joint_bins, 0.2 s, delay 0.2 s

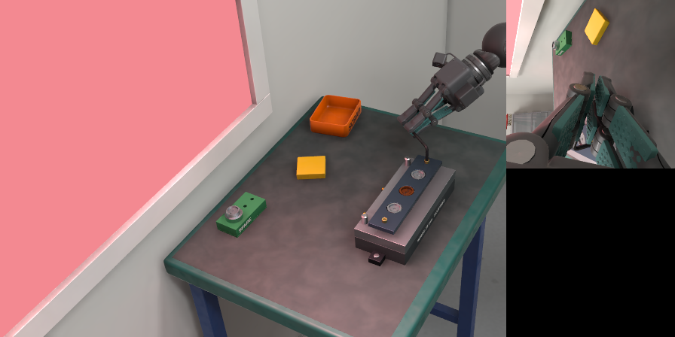R joints 104 60 82 110 120 34 -115, 785 -135 909, 38 77 -51, -23 -45 -86, 4. Torso joints 402. Camera 120 808 1746, 61 -49 -62, -69 -71 -13

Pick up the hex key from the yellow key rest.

114 117 146 110 146 157 95 0 127
